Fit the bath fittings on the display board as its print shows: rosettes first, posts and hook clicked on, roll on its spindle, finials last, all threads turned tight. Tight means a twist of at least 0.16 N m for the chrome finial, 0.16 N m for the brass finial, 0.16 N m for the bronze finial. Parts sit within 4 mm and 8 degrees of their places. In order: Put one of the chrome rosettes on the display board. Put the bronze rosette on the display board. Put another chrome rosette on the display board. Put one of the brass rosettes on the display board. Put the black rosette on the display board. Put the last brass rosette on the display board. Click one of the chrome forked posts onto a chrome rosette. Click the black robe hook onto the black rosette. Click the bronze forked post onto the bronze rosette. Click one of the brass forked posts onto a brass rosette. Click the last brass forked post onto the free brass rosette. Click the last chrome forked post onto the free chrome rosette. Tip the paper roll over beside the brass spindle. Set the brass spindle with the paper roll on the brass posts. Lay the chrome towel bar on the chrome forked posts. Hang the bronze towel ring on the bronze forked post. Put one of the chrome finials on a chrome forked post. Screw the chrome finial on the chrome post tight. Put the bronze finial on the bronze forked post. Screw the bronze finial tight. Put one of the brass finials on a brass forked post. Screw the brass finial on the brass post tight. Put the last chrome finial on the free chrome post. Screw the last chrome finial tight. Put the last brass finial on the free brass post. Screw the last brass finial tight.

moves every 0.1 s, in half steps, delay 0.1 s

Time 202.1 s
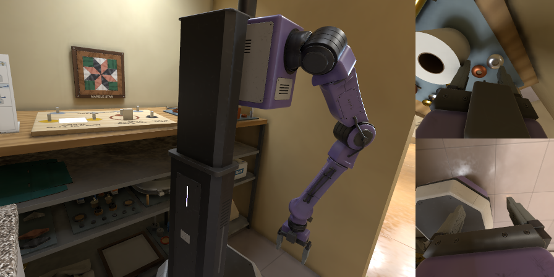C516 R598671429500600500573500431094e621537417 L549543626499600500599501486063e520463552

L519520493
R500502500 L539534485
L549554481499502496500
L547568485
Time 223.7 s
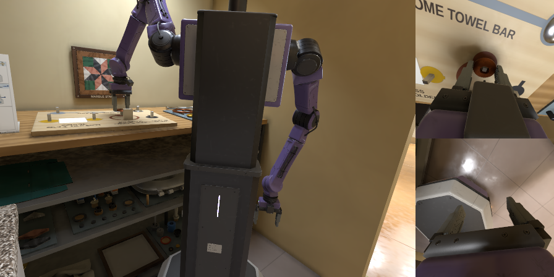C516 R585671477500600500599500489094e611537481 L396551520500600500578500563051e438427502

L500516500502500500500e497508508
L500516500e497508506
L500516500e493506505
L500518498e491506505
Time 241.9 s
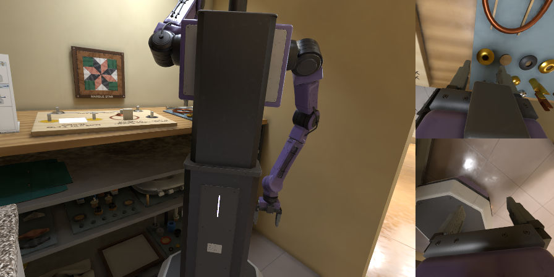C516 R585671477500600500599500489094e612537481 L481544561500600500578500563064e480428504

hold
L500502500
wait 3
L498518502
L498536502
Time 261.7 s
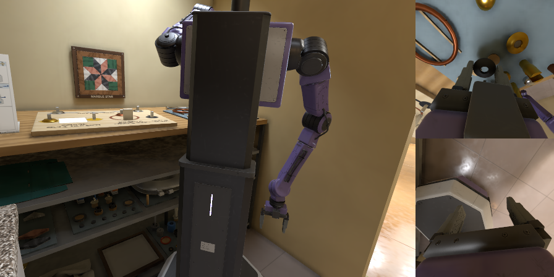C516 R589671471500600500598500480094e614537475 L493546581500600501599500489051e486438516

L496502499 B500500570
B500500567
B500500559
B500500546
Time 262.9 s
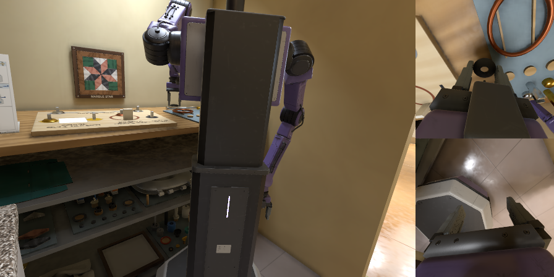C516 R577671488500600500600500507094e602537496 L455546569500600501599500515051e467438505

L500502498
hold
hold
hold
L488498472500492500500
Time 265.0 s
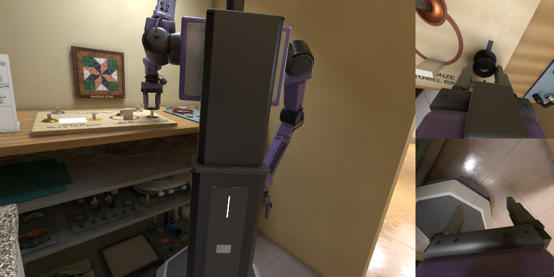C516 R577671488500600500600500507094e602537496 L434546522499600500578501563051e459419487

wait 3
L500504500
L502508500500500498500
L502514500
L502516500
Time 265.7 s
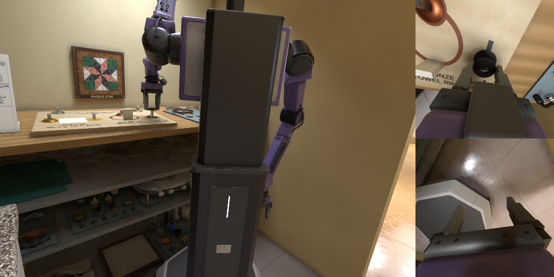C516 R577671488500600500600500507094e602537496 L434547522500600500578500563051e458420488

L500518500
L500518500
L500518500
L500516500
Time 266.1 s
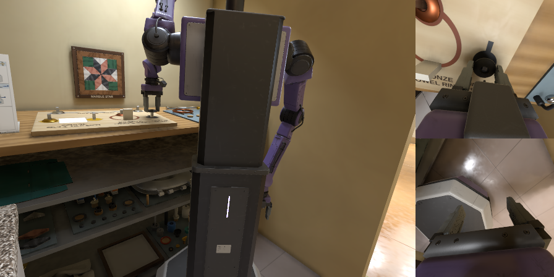C516 R577671488500600500600500507094e602537496 L434549522500600500578500563051e457421489

L500516500
L500518498
L500518498
L500518500
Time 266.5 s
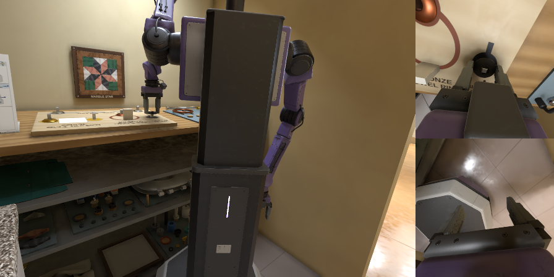C516 R577671488500600500600500507094e602537496 L434552522500600500578500563051e456422491

L500516500
L500518500
L500518500
L500518500
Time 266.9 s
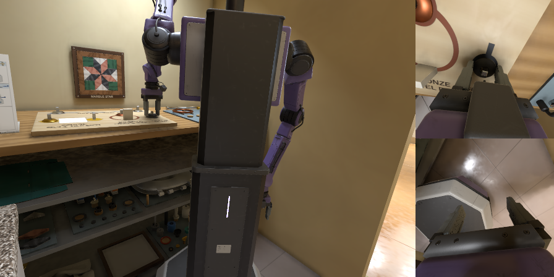C516 R577671488500600500600500507094e602537496 L434554522500600500578500563051e454424492

L500514500
L500510500
L500508500502500500500
L500502500500500500500
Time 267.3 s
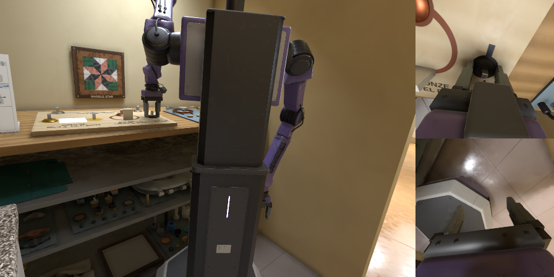C516 R577671488500600500600500507094e602537496 L434556522500600500578500563051e454425494

hold
hold
hold
hold
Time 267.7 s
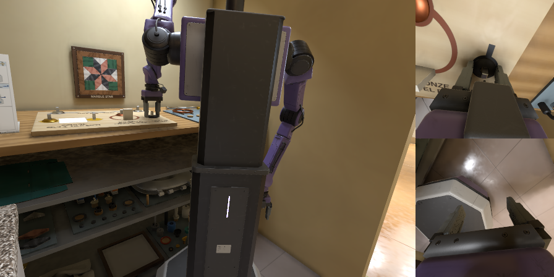C516 R577671488500600500600500507094e602537496 L434556522500600500578500563051e454425494

hold
L500502500500500500513
L500502500502500500500
hold
hold
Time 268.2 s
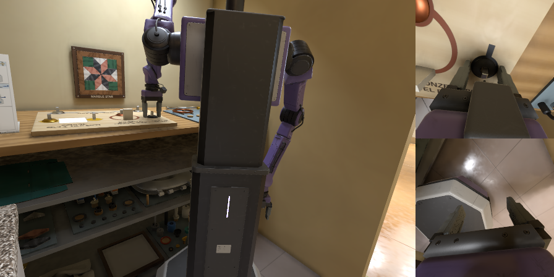C516 R577671488500600500600500507094e602537496 L434556522500600501578500563064e454424494

L500500500
L500478500
L502452502
L508428515
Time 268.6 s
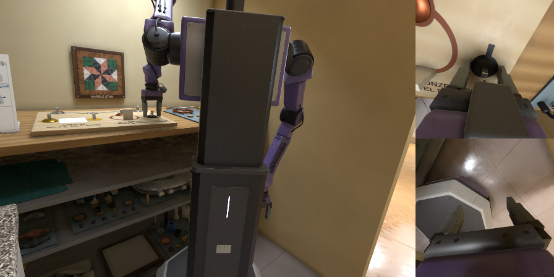C516 R577671488500600500600500507094e602537496 L434553522500600501578500563064e455423491

L517418533
L531434561
L546458590
L553482609
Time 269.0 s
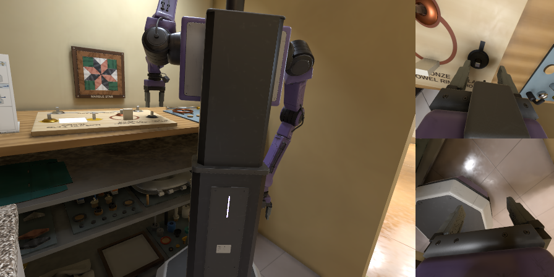C516 R577671488500600500600500507094e602537496 L438542530499600501578500563064e463419487

L560496618
L561500620
L562500618e515542549
L560502614e505544549
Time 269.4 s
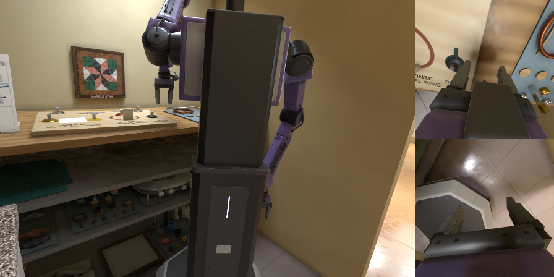C516 R577671488500600500600500507094e602537496 L446541546499600500578500563064e468424492

L555506609e491544547
L542512587e490540541
L528518561
L515516533
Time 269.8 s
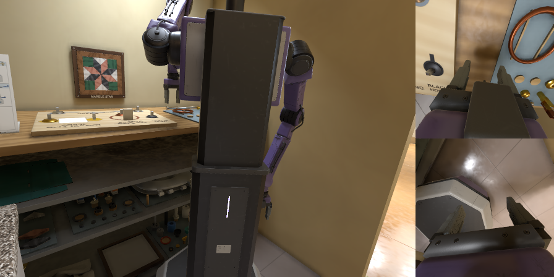C516 R577671488500600500600500507094e602537496 L455542564500600500578500563064e468432501

hold
hold
hold
hold
B500500497
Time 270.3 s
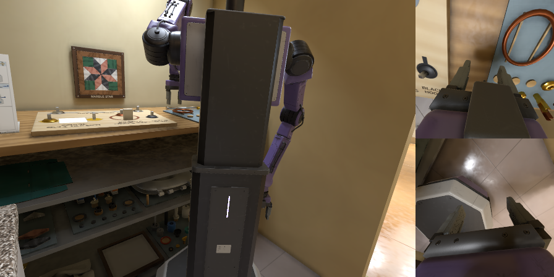C516 R577671488500600500600500507094e602537496 L456543565500600501578500563064e468434502

B500500485
B500500467
L504502501 B500500450
B500500438
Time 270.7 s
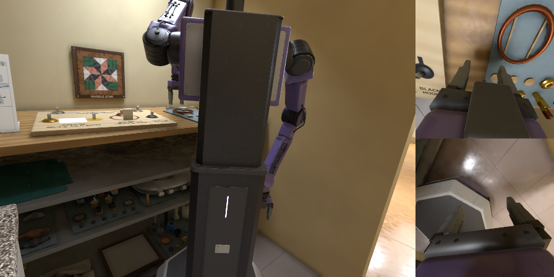C516 R579671486500600500600500503094e604537493 L460543568500600501580499560064e471434504

R502502498 B500500431
L502502500 B500500430
B500500435
B500500446
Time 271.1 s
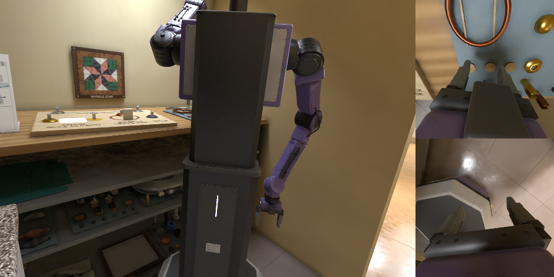C516 R589671472500600500598500482094e616537472 L491543578500600501591500541064e488434514

L498502500 B500500461
B500500479
R500502502 L496502499
L494502499
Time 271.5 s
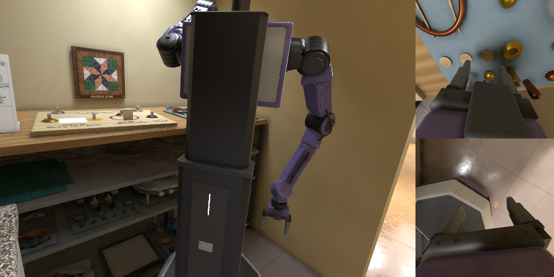C516 R592671465500600500596500472094e618537464 L505543580500600501595500532064e495434516

hold
L498502500
hold
hold
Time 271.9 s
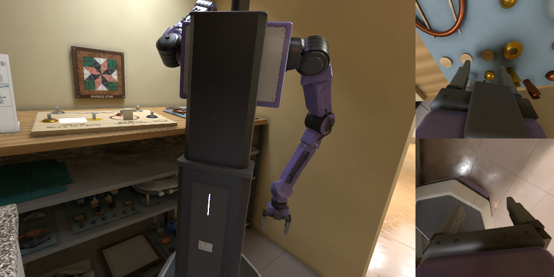C516 R592671465500600500596500472094e618537464 L504543580500600501595500532064e494434516

L518498517500488500500
L535492535500474500500e506520517
L558488557498458500500
L571488567498450500500e513550534
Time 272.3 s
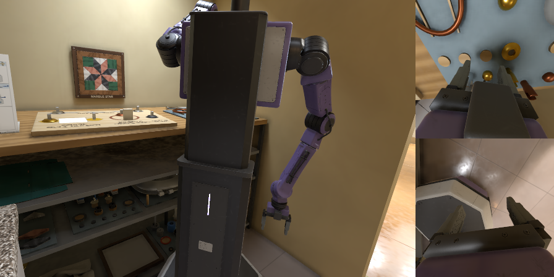C516 R592671465500600500596500472094e618537465 L506542582500600501593500537064e495435517

L567494564498454500500e511556536
L555504552500464500500e508552531
L533512535500476500500
L517518519
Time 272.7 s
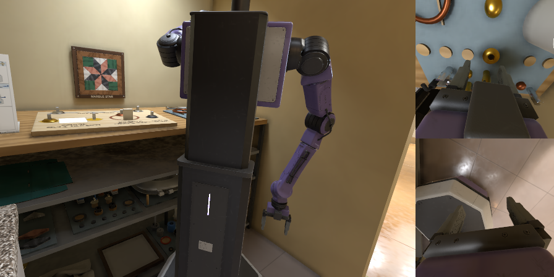C516 R592671465500600500596500472094e618537465 L517541592500600500580501560064e497445523

L507518507
L502514502
hold
hold
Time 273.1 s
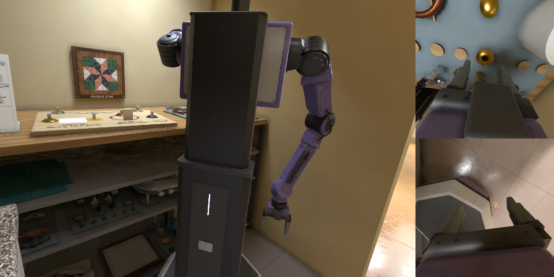C516 R592671465500600500596500472094e618537465 L519544594500600500577501563064e497447524

hold
L500520500
L500538500502502498500
L500558500
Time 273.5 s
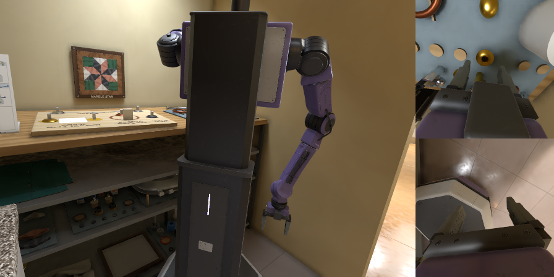C516 R592671465500600500596500472094e618537465 L519546594500600500578500563064e498448525

L498564500
L498562500500500500500
L500554500
L500538500
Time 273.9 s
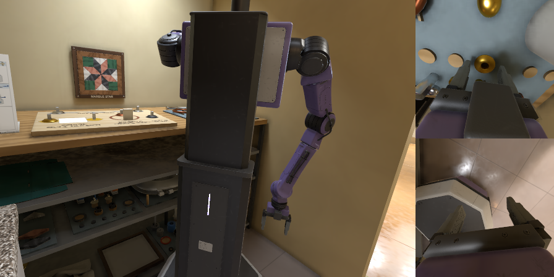C516 R592671465500600500596500472094e618537465 L519555594500600500578500563064e498453527

hold
hold
L500504500500500500460
L500502500500500500460
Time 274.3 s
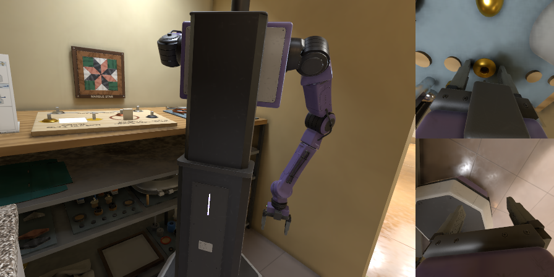C516 R592671465500600500596500472094e618537465 L519558594500600500578500563064e498455528

L500502500500500500460
L500502500500500500490
L500498500500500500490
L500478500500500500490
L500454500
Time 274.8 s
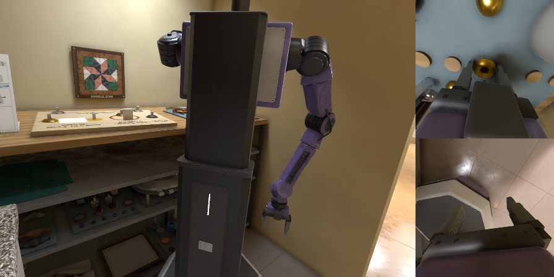C516 R592671465500600500596500472094e618537465 L519557594500600500578500563051e498455528

L500438500
L500436500
L498456498
hold
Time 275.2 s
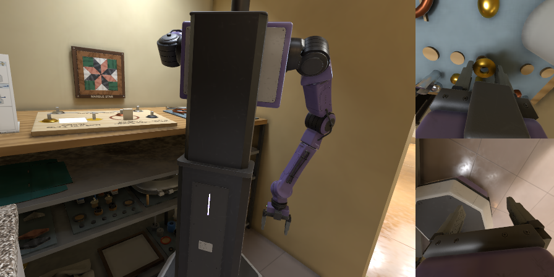C516 R592671465500600500596500472094e618537465 L519547594500600501578499563051e497449525

hold
L500500500
hold
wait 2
L471500488
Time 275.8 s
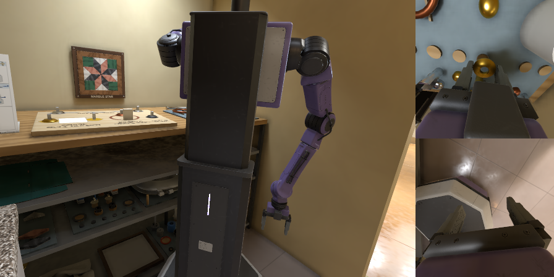C516 R592671465500600500596500472094e618537465 L519546594500600500578500563051e497448525

L441500473
L405498458
L382498446
L369498441
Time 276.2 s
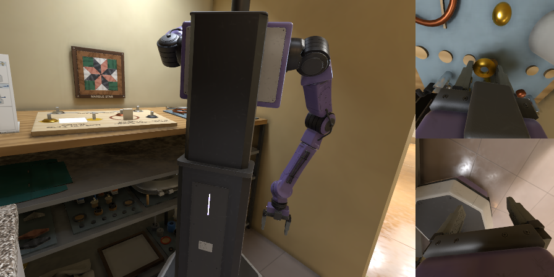C516 R592671465500600500596500472094e618537465 L509546590500600501578499563051e495444524

L363498440
L363498440
L364498438
L364498438
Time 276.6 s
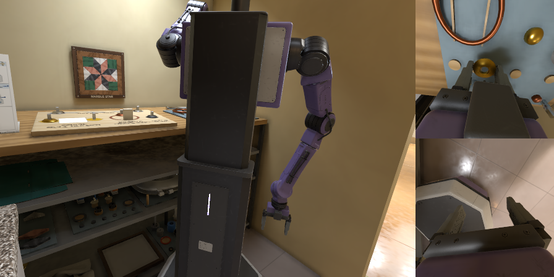C516 R592671465500600500596500472094e618537465 L488545581501600501578499563051e485434520

L364498438
L366498436
L366498436
L366498434
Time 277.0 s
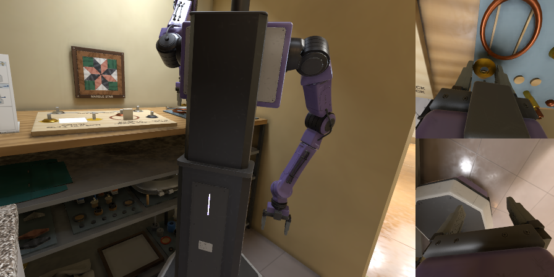C516 R592671465500600500596500472094e618537465 L466545571501600501578499563051e473427517

L366498432
L369498430
L369498426
L372498425
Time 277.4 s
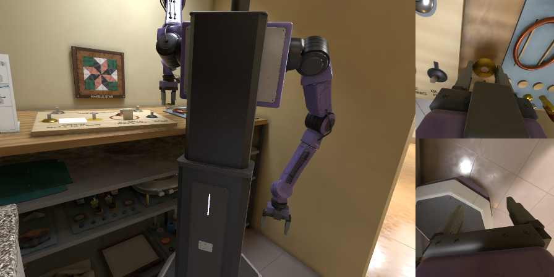C516 R592671465500600500596500472094e618537465 L445544560501600501578499563051e460423512

L372498421
L374498419
L377498417
L379498412e449492458
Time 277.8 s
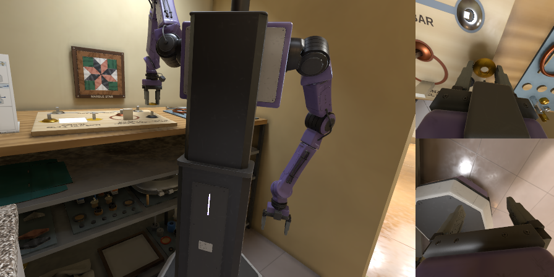C516 R592671465500600500596500472094e618537465 L423543546501600501578499563051e445420503

L382498408e464494467
L387498401e479496477
L392496397e484496482
L401496389e488498484
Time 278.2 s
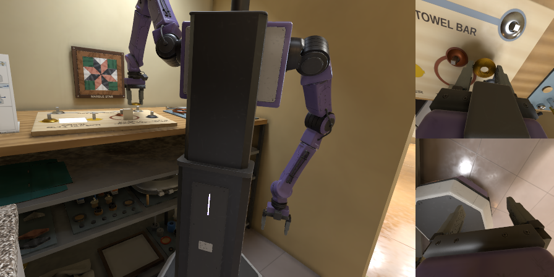C516 R592671465500600500596500472094e618537465 L405543531501600501578499563051e439420498

L410496382e490498486
L419498373e490500486
L428498370e489502490
L433498367e485504492
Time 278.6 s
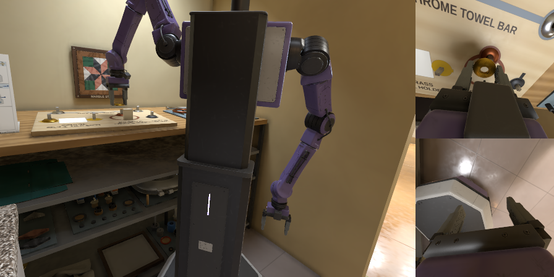C516 R592671465500600500596500472094e618537465 L391543512501600501578499563051e437420495

L436500367e478510497
L442506374e472514500
L449512390e467520503
L461518420e469522508
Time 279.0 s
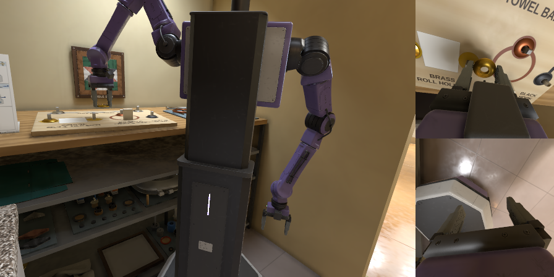C516 R592671465500600500596500472094e618537465 L382543492501600501578499563051e432422494

L477522450e474520510
L489520476e482516512
L495516491e490512513
hold
